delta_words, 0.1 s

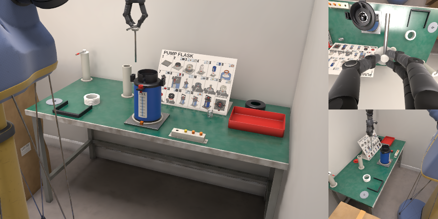R -148 343 1810, 0 100 1, -94 0 33, 13, tips 0 -18 176, 15 17 178, -15 18 178. Base. Camera 846, 1 43 90, 100 -2 0

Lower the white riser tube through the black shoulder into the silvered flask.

R right 22 up 14 near 50 tipnear 1 close 13t500508497i500493498m500494498 B500500500
